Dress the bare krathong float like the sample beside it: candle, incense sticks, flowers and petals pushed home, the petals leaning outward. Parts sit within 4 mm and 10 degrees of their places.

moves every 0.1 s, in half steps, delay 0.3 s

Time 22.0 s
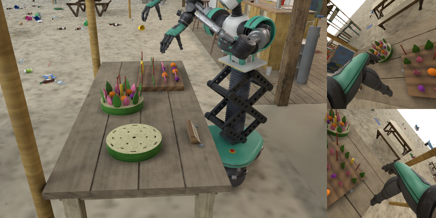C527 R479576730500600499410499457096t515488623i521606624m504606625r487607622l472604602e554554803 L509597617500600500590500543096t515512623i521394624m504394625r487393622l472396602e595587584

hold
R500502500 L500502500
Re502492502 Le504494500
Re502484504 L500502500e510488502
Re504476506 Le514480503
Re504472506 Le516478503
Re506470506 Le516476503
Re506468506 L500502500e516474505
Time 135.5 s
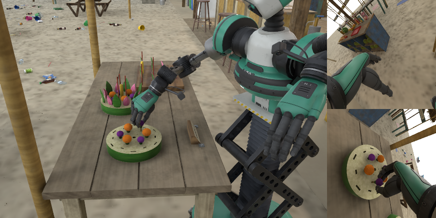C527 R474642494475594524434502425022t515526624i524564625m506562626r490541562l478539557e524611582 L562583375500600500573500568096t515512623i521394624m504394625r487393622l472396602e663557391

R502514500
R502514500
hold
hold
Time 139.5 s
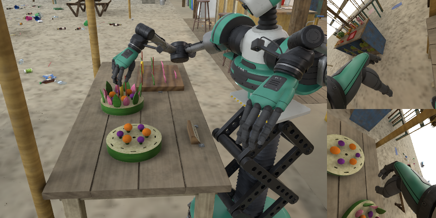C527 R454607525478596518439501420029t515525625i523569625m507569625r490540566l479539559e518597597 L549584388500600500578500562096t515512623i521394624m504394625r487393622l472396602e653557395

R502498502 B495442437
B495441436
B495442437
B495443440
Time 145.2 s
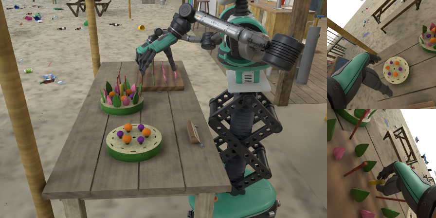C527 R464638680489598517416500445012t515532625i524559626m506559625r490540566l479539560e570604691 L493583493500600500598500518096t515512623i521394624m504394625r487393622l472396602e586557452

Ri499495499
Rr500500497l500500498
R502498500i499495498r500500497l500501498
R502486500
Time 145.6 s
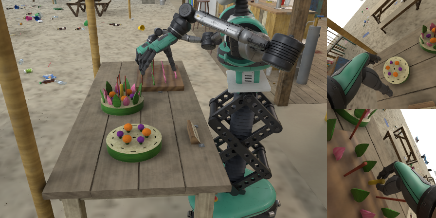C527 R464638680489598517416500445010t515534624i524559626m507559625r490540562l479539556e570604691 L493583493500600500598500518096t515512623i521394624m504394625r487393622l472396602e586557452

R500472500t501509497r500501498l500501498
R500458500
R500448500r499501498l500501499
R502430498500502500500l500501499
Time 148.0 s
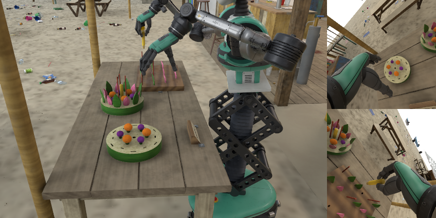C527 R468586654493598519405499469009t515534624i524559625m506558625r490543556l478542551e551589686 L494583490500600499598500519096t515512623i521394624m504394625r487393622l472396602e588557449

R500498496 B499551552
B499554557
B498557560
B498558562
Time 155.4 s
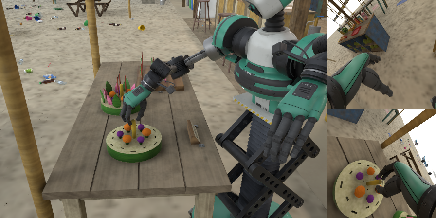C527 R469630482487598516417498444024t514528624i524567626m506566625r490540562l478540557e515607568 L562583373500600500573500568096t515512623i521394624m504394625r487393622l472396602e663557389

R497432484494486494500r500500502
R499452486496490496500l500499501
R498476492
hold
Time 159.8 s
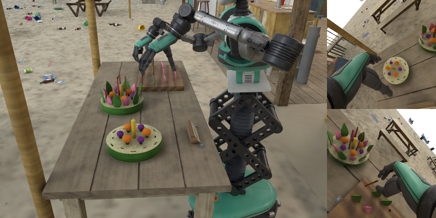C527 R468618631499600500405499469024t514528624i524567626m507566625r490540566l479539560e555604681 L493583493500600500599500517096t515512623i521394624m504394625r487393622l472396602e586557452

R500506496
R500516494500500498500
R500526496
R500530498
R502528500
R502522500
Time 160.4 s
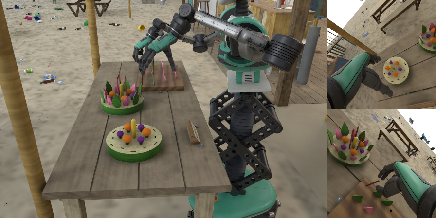C527 R467620630500600500405500469024t514528624i524567626m507566625r490540566l479539560e555605680 L493583493500600500599500517096t515512623i521394624m504394625r487393622l472396602e586557452

R500512500
R500504500
hold
Rt501502500i500496500m500497500
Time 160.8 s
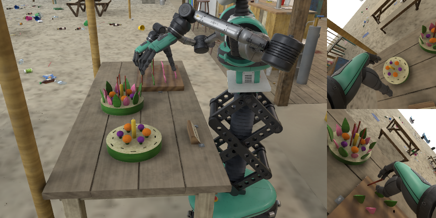C527 R468626630500600500405500469024t514528624i524567626m507566625r490540566l479539560e557607680 L493583493500600500599500517096t515512623i521394624m504394625r487393622l472396602e586557452

Rt501504500i500494500m500495500
Rt500504500i500494499
Rt500504500i500493499m500495500
Rt500503500i500494500m500495500
Rt500504500m500495500
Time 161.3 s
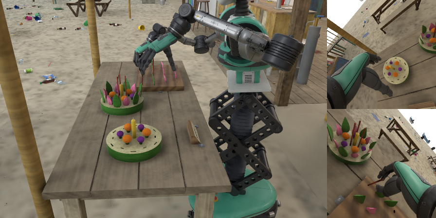C527 R468626630500600500405500469017t515530624i524562626m507563625r490540566l479539560e557607680 L493583493500600500599500517096t515512623i521394624m504394625r487393622l472396602e586557452

Rt500504500i500495500m500495500
Rt500504500i500494500m500495500
Rt500504500m500495500
Rt500504500m500496500
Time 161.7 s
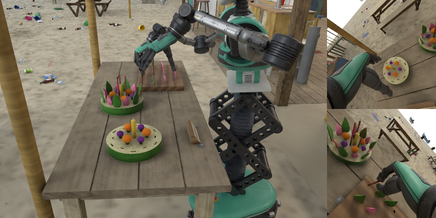C527 R468626630500600500405500469007t515534624i524556626m507557625r490540566l479539560e557607680 L493583493500600500599500517096t515512623i521394624m504394625r487393622l472396602e586557452

Rt500504500
Rt500501499i500497499
Rm499499499r500500499l500500499
Rr500500498l500500498
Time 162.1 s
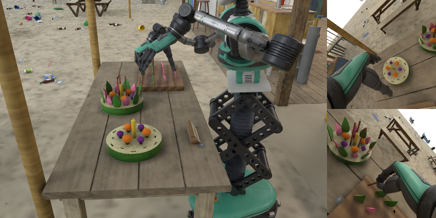C527 R468626630500600500405500469000t515538625i524551626m507552626r490540566l479539560e557607680 L493583493500600500599500517096t515512623i521394624m504394625r487393622l472396602e586557452

Rt500502499m500498499
R500498500t500502500
R500486500t500502500m500499500r500500499
R500474500
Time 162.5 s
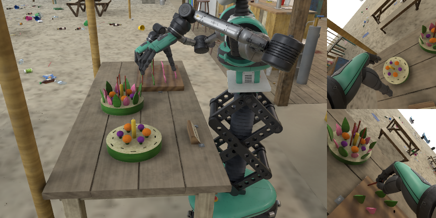C527 R468626630500600500405500469000t515538624i524549625m506551625r490540564l478539558e557607680 L493583493500600500599500517096t515512623i521394624m504394625r487393622l472396602e586557452

R502462500
R502452500
R502434500
R504418502500502500500
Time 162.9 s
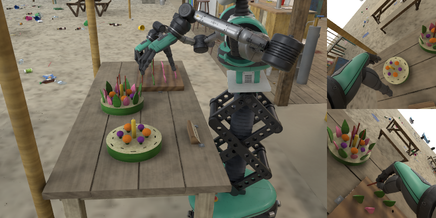C527 R468622630500600500405500469000t515538624i524549625m506551625r490540563l478539558e556606680 L493583493500600500599500517096t515512623i521394624m504394625r487393622l472396602e586557452

R506402504500508500500
R510396506500512500500
R516394509500518500500
R522400513500524500500
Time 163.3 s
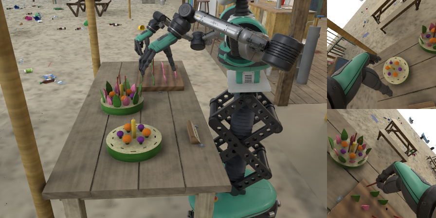C527 R468607630500600500404500470000t515539624i524549625m506551625r490540563l478539558e552602680 L493583493500600500599500517096t515512623i521394624m504394625r487393622l472396602e586557452

R525418515500530500500e482450507
R525440515500530500500e495448518
R516468511500520500500e499464514
hold
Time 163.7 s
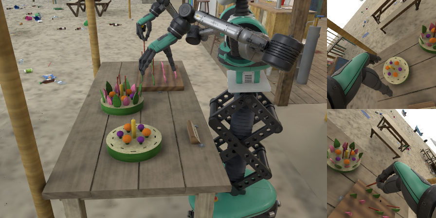C527 R472585632500600500401500485000t515539624i524549625m506551625r490540563l478539558e545592679 L493584493500600500599500517096t515512623i521394624m504394625r487393622l472396602e586557452

hold
R500500500
B500501501
B500505505
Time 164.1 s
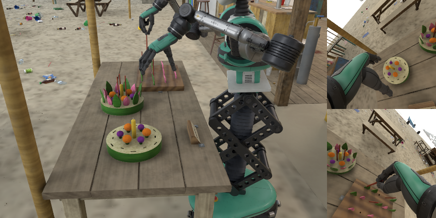C527 R475579634499600500400499497000t515539624i524549625m506551625r490540563l478539558e545585682 L493584493500600500599500517096t515512623i521394624m504394625r487393622l472396602e586557452

B500512513
B500522523
B500531533
B500538541
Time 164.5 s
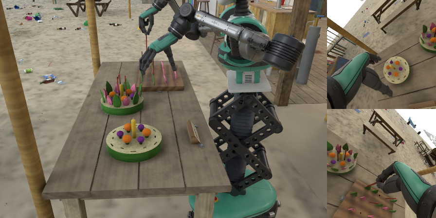C527 R474580632500600499400499496000t515539624i524549625m506551625r490540563l478539558e544585681 L494583492500600499598500518096t515512623i521394624m504394625r487393622l472396602e587557451

B499544549
R500498498502500500500 B499550554
B499554559
B498557562
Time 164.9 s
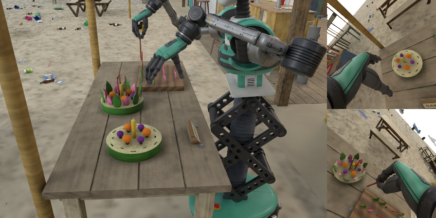C527 R466580605500600499401500485000t515539624i524549625m506551625r490540563l478539558e533585664 L501584467500600500596500528096t515512623i521394624m504394625r487393622l472396602e596557439

B498558563
B498557562
B499555561
B499552557
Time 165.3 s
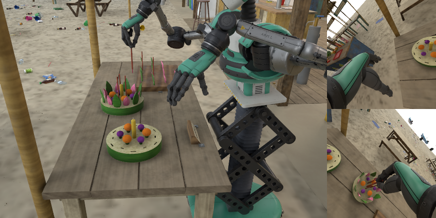C527 R460580559500600500405500468000t515539624i524549625m506551625r490540563l478539558e516585629 L519584429500600500589500545096t515512623i521394624m504394625r487393622l472396602e617557418

B499547552
B499541545
B499535538
B500527529
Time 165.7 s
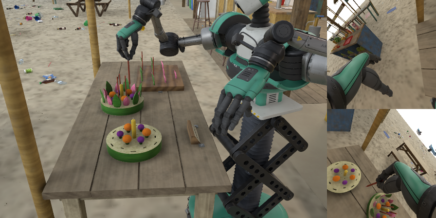C527 R463579512500600500412500452000t515539624i524549625m506551625r490540563l478539558e505585590 L543584394500600500580500560096t515512623i521394624m504394625r487393622l472396602e642557401

R500500506 B500518520
B500508510
hold
hold
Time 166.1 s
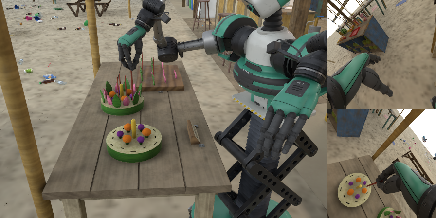C527 R469579484499600500418500443000t515539624i524549625m506551625r490540563l478539558e502585565 L561584376500600500574500568096t515512623i521394624m504394625r487393622l472396602e660557392

hold
hold
hold
hold
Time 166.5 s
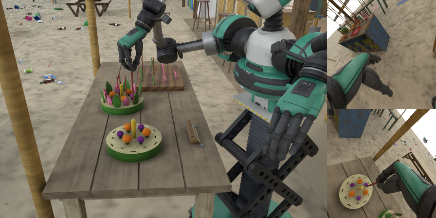C527 R469580483500600500418500442000t515539624i524549625m506551625r490540563l478539558e502585561 L562583376500600500573500568096t515512623i521394624m504394625r487393622l472396602e663557392

hold
hold
R505496514500516500500e499484518
R513500524500530500500e501468538
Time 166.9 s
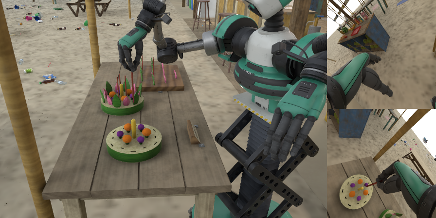C527 R469579482500600500418500442000t515539624i524549625m506551625r490540563l478539558e502585561 L562584375500600500573500568096t515512623i521394624m504394625r487393622l472396602e663557391

R513532528500534502500e508482548
R511572526500530500500e516516547
R507600518500520500500e523538541
R504608510500512500500e525544537
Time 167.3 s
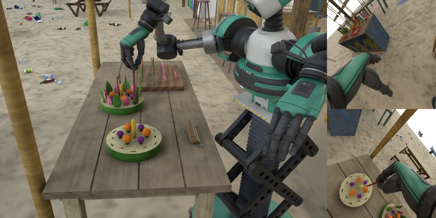C527 R471580486499600500411499454000t515539624i524549625m506551625r490540563l478539558e502582565 L562584375500600500573500568096t515512623i521394624m504394625r487393622l472396602e663557391

R500600504500506500500e523538531
R500586502
R500566500
R502548500
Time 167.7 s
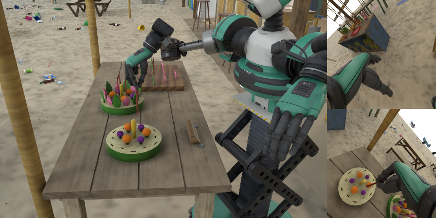C527 R472601489499600500406499467000t515539624i524549625m506551625r490540563l478539558e506588574 L562584375500600500573500568096t515512623i521394624m504394625r487393622l472396602e663557391

R500526500
R500508500
hold
hold
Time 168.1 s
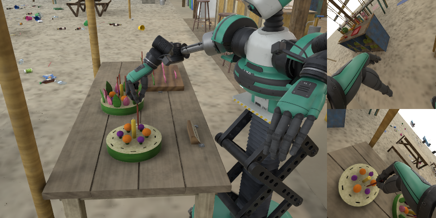C527 R472614490499600500406499467000t515539624i524549625m506551625r490540563l478539558e510593578 L562583375500600500573500568096t515512623i521394624m504394625r487393622l472396602e663557391

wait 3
R498508492
R497514486500498502500
R498512488
R500504496502500502500
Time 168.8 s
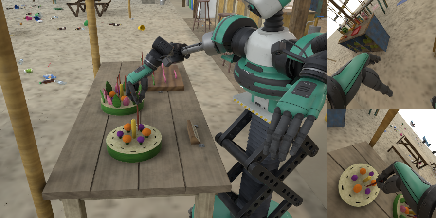C527 R472615490499600500406499467000t515539624i524549625m506551625r490540563l478539558e510593578 L562583375500600500573500568096t515512623i521394624m504394625r487393622l472396602e663557391

hold
hold
hold
hold
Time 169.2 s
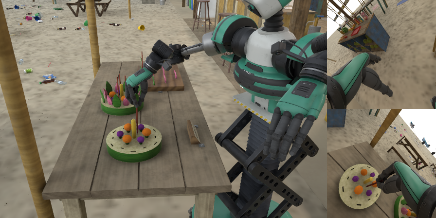C527 R472617488498600501406498467000t515539624i524549625m506551625r490540563l478539558e510594576 L562584375500600500573500568096t515512623i521394624m504394625r487393622l472396602e663557391

hold
hold
R500502500
hold
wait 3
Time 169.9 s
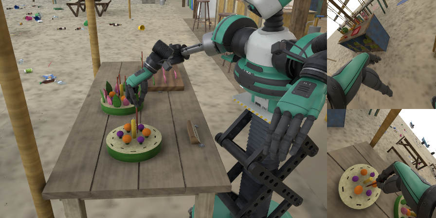C527 R472617488498600501406498467000t515539624i524549625m506551625r490540563l478539558e510594576 L562583375500600500573500568096t515512623i521394624m504394625r487393622l472396602e663557391

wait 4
R502502500
R500504500
R498506502
R498506502
R498506502
R498506502
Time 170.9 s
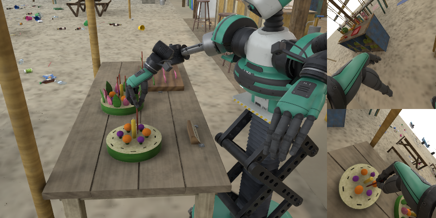C527 R472617488498600501406498467000t515539624i524549625m506551625r490540563l478539558e510595576 L562583375500600500573500568096t515512623i521394624m504394625r487393622l472396602e663557391

R500504500
hold
hold
R500500500
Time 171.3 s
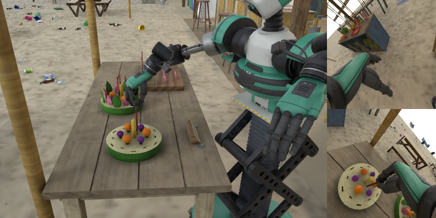C527 R471619488498600501406498467000t515539624i524549625m506551625r490540563l478539558e510595577 L562583375500600500573500568096t515512623i521394624m504394625r487393622l472396602e663557391

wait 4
R502504500
R502510500
R502512500
R500512500
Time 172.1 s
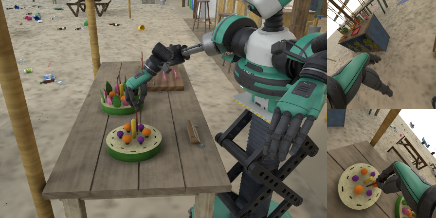C527 R471619488498600501406498467000t515539624i524549625m506551625r490540563l478539558e510595577 L562583375500600500573500568096t515512623i521394624m504394625r487393622l472396602e663557391

R500512500
R500512500
hold
hold
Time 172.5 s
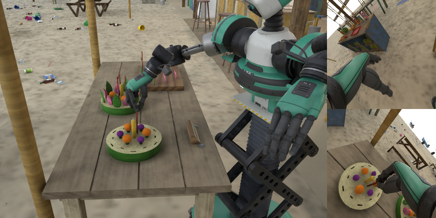C527 R472622488498600501406498467000t515539624i524549625m506551625r490540563l478539558e511596577 L562583375500600500573500568096t515512623i521394624m504394625r487393622l472396602e663557391

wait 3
Rt500501500i499500500m500501500
Rt500496500i501506501m500506500r500500501l501500501
Rt500491500i500513500m500513500r500500502l501500502
Rt500490500i501514500m500513500
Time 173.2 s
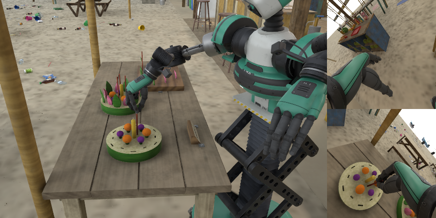C527 R472623488498600501406498467000t515539624i524549625m506551625r490540563l478539558e511597577 L562583375500600500573500568096t515512623i521394624m504394625r487393622l472396602e663557391

Ri499511499m500511500r500500502l500500501
Ri499509499m500507500
Ri499503500m500502500
Rm500499500
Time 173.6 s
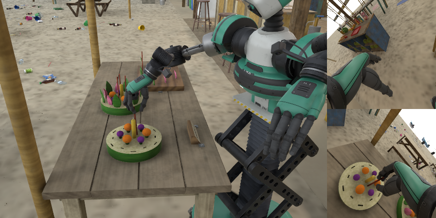C527 R472623488498600501406498467017t515530624i525562625m506563625r490540565l479539559e511597577 L562583375500600500573500568096t515512623i521394624m504394625r487393622l472396602e663557391

Rm500498500
Ri500499500
hold
hold
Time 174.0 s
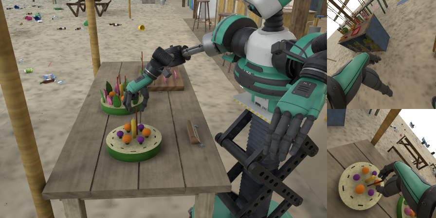C527 R472623488498600501406498467023t515528624i523566625m506567625r490540566l479539559e511597577 L562583375500600500573500568096t515512623i521394624m504394625r487393622l472396602e663557391

hold
R500478500
R500454504
R491440524
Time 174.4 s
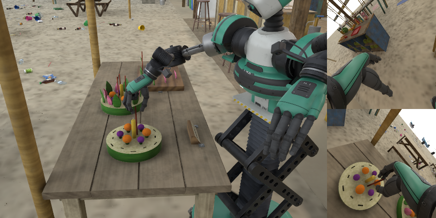C527 R472623488498600501406498467023t515528624i523566625m506566625r490540566l479539559e511597577 L562583375500600500573500568096t515512623i521394624m504394625r487393622l472396602e663557391

R482440545498498498500
R478452557e512466546
R480468555e514470545
R487484534
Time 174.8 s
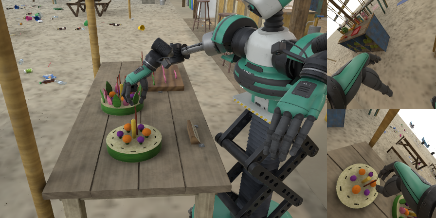C527 R470614491498600501406498466023t515528624i523566625m506566625r490540566l479539559e510594578 L562584375500600500573500568096t515512623i521394624m504394625r487393622l472396602e663557391

hold
hold
hold
hold
